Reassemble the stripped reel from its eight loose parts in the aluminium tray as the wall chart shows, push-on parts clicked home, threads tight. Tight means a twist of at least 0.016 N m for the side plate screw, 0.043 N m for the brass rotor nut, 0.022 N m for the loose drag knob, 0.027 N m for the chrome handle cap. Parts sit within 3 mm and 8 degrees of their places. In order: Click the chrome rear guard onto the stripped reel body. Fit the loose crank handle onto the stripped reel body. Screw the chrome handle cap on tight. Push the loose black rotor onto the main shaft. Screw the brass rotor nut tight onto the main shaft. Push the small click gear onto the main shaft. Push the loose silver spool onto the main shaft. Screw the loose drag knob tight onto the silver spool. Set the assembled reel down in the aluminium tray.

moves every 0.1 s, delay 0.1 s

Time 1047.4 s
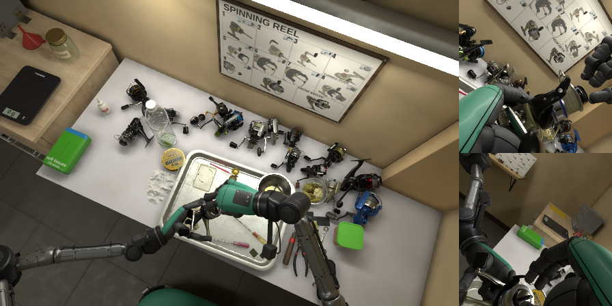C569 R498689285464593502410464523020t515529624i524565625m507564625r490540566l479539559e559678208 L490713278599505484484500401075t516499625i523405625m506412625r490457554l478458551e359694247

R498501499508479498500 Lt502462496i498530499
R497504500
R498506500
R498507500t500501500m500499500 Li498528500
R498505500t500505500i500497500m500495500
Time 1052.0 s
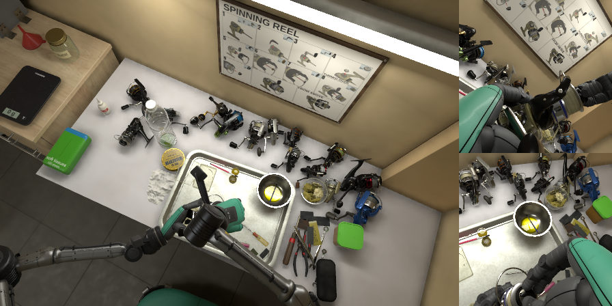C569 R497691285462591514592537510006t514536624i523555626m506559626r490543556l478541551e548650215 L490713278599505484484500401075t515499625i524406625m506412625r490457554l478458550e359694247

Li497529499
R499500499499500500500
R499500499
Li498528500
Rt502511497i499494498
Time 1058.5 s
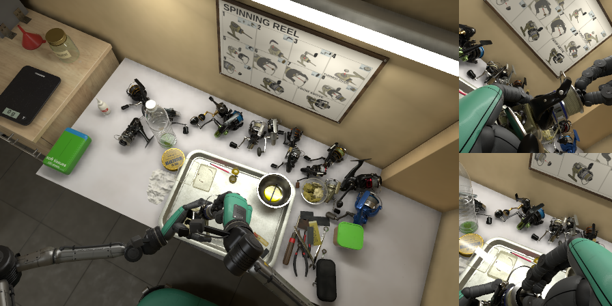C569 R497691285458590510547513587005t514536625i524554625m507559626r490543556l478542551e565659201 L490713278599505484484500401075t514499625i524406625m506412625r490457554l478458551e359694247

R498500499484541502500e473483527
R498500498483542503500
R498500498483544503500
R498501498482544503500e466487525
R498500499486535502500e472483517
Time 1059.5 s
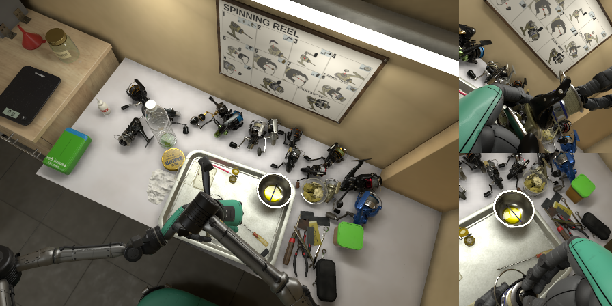C569 R497691284462592514593538502005t514537625i524555625m507560626r490543556l478542551e547650216 L490713278599505484484500401075t515499625i524406625m506412625r490457554l478458551e359694247

R498501499495511500500e489487503
R498500499494515501500e487484503
R498501499494515501500e487488504 Li498528500
R498500499495514501500e487487502
R498500499495512501500e488487501
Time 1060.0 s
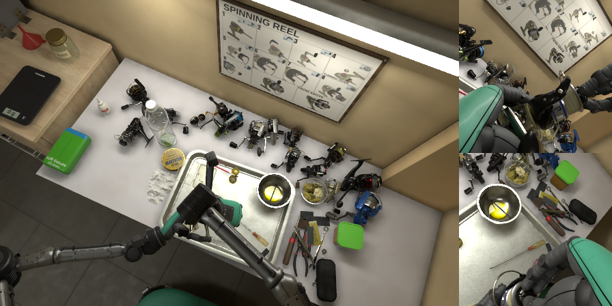C569 R497691285464592514590538481005t512537624i524555625m507560626r490543556l478542551e542644217 L490713278599505484484500401075t515499625i523406625m506412625r490457554l478458550e359694247

R498500498495511501500 Li498530499
R498499499495511501500
R499500499495511501500e491497503 Li498529499
R499501499496510501500e490491501 Li498527500
R499500499
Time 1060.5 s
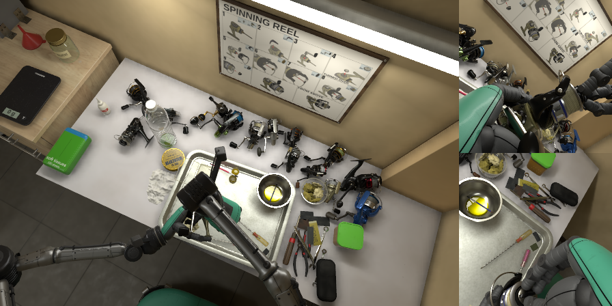C569 R496691284465593514584538461005t512537624i524555625m507559626r490543556l478542551e537640218 L490713278599505484484500401075t516498625i523406625m506412625r490457554l478458550e359694247

R499500499499503500500
Li498529499
hold
hold
Rt504512496i498495498m499492497r500500501 Li498527500
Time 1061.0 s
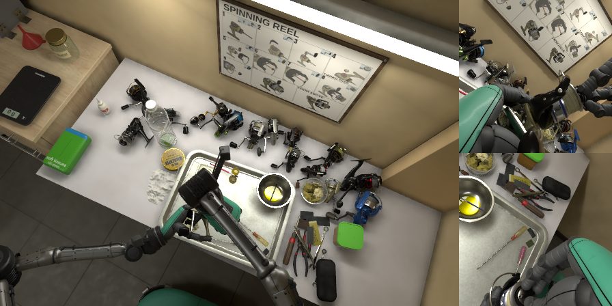C569 R496691284465593514582537457005t512537624i524555625m507559626r490543556l478542551e537640218 L490713278599505484484500401074t516498625i523406625m506412625r490457554l478458550e359694247

R499500500t504504498i499501499m499497498r500499504l500499501
Rt504496500i500507500m500503499r500498509l500499504
R500499501t503493500i500509500m500506500r500499506l501498505
R502495501t502491500m500507500
R503491500500498500500t501492500m500504500r500500502l500499502 Lt502462496
R503492499504488500500t500496500m500501500l500500502
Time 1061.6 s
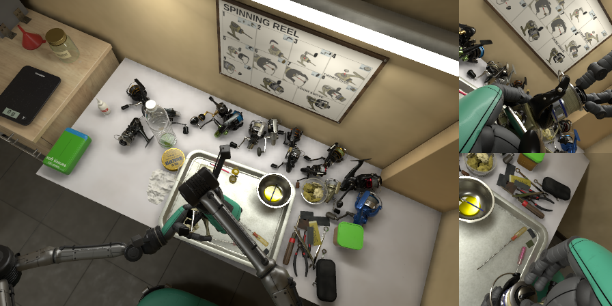C569 R497690285465593513583537458020t515529624i524564625m506565625r490541563l479540556e536639218 L490713278599505484484500401074t517498625i523405625m505412625r490457554l478458550e359694247

R502496499509476499500t500500501
R501499499511469498500r500499501l500500502 Li498529499
R501499499512467497500t500502500r500499501
R501499500515460497500e529498479
R501500500517455497500l501500501 Li499527500
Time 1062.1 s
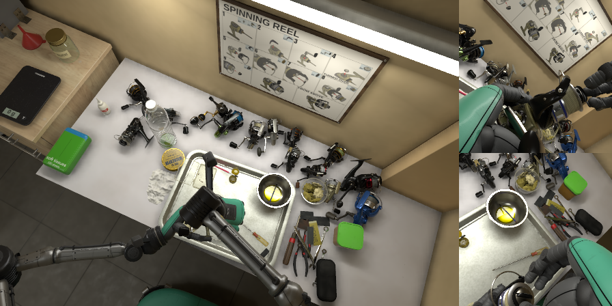C569 R498689285462592512592537512020t515529624i524565625m506565625r490540566l478540558e547638211 L490713278599505484484500401074t516498625i523406625m505412625r490457554l478458550e359694247

R500502499513468498500
R498505499506486499500
R497507500
R496507501t500502500i500497500m500497500
R498504500t500504500i500495500m500495500
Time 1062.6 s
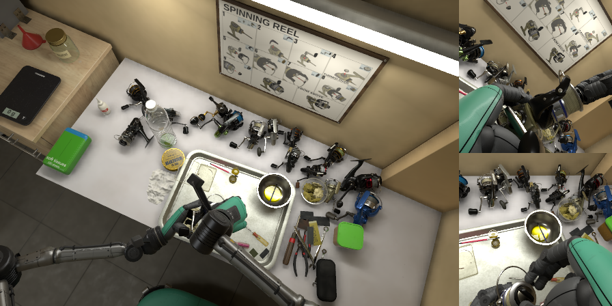C569 R497691285460591512585532542019t515530624i524564625m506564625r490540566l479540559e553640207 L490713278599505484484500401075t516498625i523406625m506412625r490457554l478458551e359694247

Ri500495500m500495500
Rt500499500i500495500m500495500
R500500499t500501500i500499500m500499500 Lt502462496i498528500
Rt500508498i499497499m500497498r500500499
Rt500509498r500501498l500500498
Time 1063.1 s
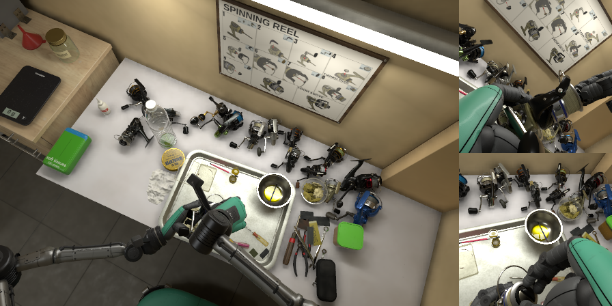C569 R497692285460591512585532542013t515532624i524559626m506560626r490540566l479540559e553640207 L490713278599505484484500401075t515498625i523406625m506412625r490457554l478458551e359694247

Rt500509498i499496499m500496498r500500497
Rr500500497l500500497
Rt500506498i500497499m499495498r500500497
Rt501507498i500497499l500500498
Rt501509497i500496499m500494498r500501498l500501498
hold
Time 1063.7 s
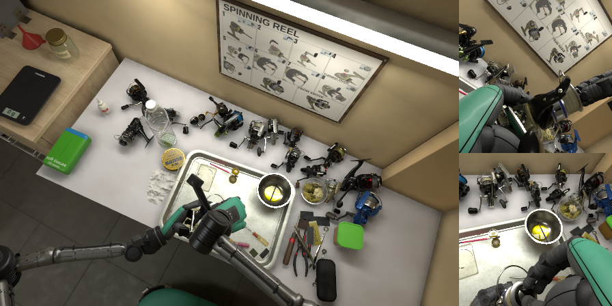C569 R497692285460591512585532542006t516536624i524557625m506559625r490541561l478540555e553640207 L490713278599505484484500401075t515498625i523405625m505412625r490457554l478458551e359694247

Rt501511496i499495498m500494497r500501498l500501498
hold
Rt500513496i498494498m499493497r500501498l500501498
Rt501514495m500492497r499501498
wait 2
R499500500499503500500t501515494i499493497r500501498l500500499
R499500500497506501500
R499500500497508501500
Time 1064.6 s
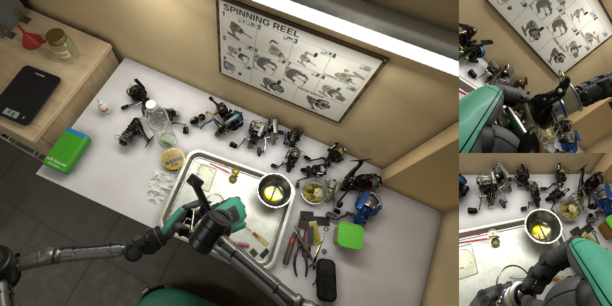C569 R497692285461591512586532539006t516536624i524557625m507558625r490543557l478542552e552640208 L490713278599505485485500401075t515498625i523405625m505412625r490457554l478458551e359694247

R499500500497509501500e492495504
R499500500497509500500
R499500500497508500500
R499500500497508501500
R499500500497509501500
